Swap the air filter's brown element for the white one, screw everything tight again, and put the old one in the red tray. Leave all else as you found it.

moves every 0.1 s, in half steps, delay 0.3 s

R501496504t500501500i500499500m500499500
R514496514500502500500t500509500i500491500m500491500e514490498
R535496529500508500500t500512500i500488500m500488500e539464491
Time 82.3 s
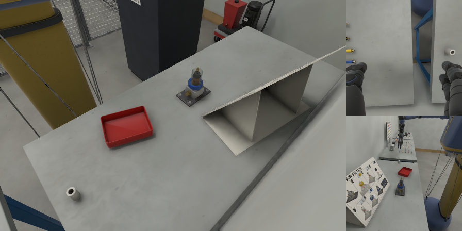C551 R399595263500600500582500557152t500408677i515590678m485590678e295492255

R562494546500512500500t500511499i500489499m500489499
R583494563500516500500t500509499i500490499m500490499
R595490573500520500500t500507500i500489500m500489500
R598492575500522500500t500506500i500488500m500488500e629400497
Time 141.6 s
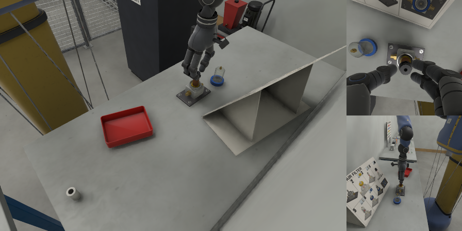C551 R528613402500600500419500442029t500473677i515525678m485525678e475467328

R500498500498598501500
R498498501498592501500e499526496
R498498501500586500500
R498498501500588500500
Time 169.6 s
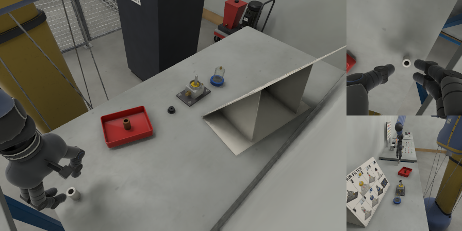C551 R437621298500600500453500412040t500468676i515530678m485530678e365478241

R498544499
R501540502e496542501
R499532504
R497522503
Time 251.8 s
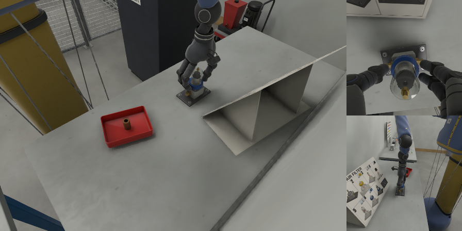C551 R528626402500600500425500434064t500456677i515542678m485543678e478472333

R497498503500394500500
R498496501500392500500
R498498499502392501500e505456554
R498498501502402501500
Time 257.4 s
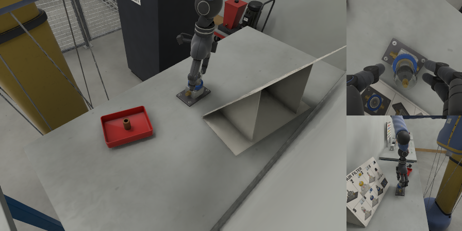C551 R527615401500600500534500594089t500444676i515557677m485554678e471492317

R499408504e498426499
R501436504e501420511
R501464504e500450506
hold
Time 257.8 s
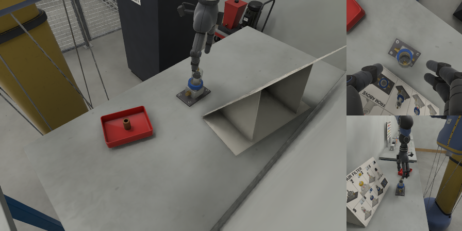C551 R527593401500600500534500594090t500443676i515556678m485555678e470477315

hold
hold
hold
hold
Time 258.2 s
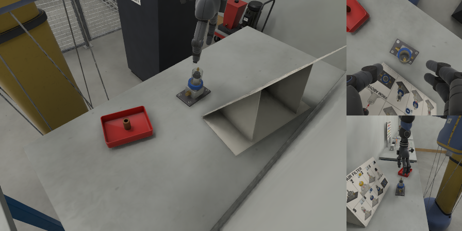C551 R527589401500600500534500594090t500443676i515555678m485555678e470470316

hold
R501496504
hold
hold
hold
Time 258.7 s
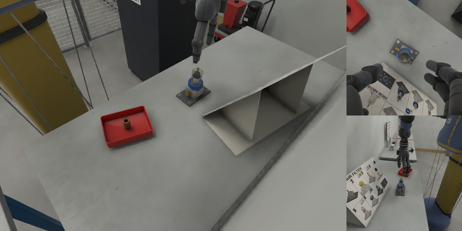C551 R527588401500600500534500594090t500443676i515555678m485555678e470470316

hold
hold
hold
hold
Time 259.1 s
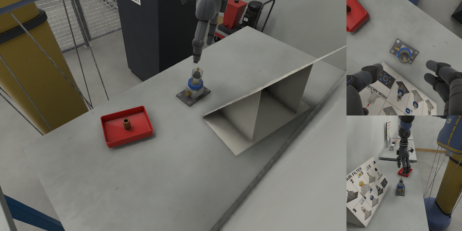C551 R528588401500600500534500594090t500443676i515555678m485555678e470470316

hold
hold
hold
hold
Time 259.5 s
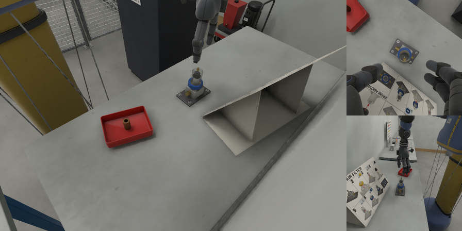C551 R528588401500600500534500594090t500443676i515555678m485555678e470470316

done
